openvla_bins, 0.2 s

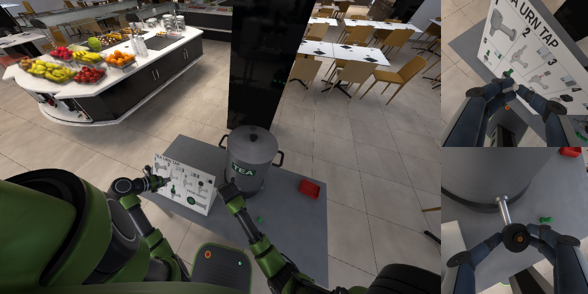R 77 284 829, 44 47 76, 78 22 -58, 37, tips 0 -27 144, 12 27 146, -12 27 146. L -298 185 765, 2 23 97, 94 -34 6, 0, tips 0 10 145, 12 -9 147, -12 -4 145. Base. Camera 991, 0 -63 -78

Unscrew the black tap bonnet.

128 129 127 127 72 59 45 128 129 128 128 128 128 128 128 128 128 128 128 128 128 128 0 128 128 128 128 128 128 128 128 128 128 128 128
